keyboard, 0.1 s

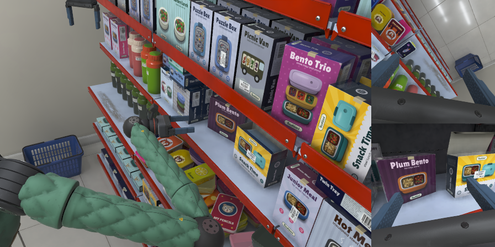R 39 710 1085, 99 -2 16, 16 -20 -97, 110. L -401 427 1381, 0 100 0, -96 0 27, 110. Camera 832, 2 55 84, 100 -4 0

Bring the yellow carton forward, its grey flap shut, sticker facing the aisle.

R> d1 r1 s3 i1 e1 j1
